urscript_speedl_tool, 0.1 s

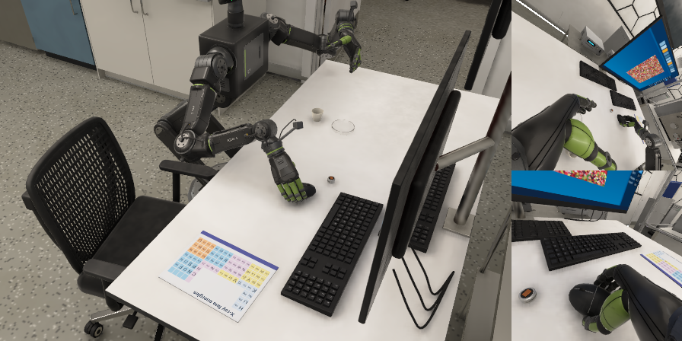R 138 974 1091, 40 92 2, 19 -6 -98, 58, tips 15 9 124, 21 82 125, 4 83 125, -12 80 122, -28 80 109. L 316 746 1577, -62 22 -75, -77 -37 52, 96, tips 15 12 123, 21 -106 124, 4 -106 125, -13 -107 122, -28 -104 102. Camera 994, 0 63 77, 100 0 0

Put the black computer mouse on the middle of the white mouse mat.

speedl(in_tool([0.000, 0.000, 0.000, 0.00, 0.00, 0.00]), a=5) # right
rq_move(144) # right
set_thumb([0.002, 0.013, 0.000]) # right
set_index([0.000, -0.016, -0.001]) # right
set_middle([0.000, 0.000, 0.000]) # right
set_ring([0.000, 0.000, 0.000]) # right
set_little([0.000, 0.000, 0.000]) # right
speedl(in_tool([0.000, 0.000, 0.000, 0.00, 0.00, 0.00]), a=5) # left
rq_move(0) # left
set_thumb([0.000, 0.000, 0.000]) # left
set_index([0.000, 0.000, 0.000]) # left
set_middle([0.000, 0.000, 0.000]) # left
set_ring([0.000, 0.000, 0.000]) # left
set_little([0.000, 0.000, 0.000]) # left
